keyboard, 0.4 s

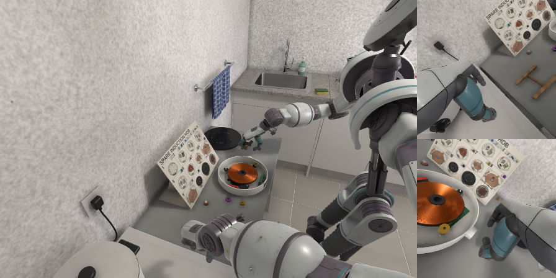R 221 847 1119, 0 100 0, -98 0 19, 19, tips 24 31 133, 25 86 135, 9 54 93. L -66 747 433, -1 100 0, 77 1 -63, 50, tips 21 -10 153, 21 -106 155, 8 -54 93. Base. Camera 1702, -2 56 83, 100 4 0

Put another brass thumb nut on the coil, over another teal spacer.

R> a7 f7 w72 i1 q16 x1 L> x1
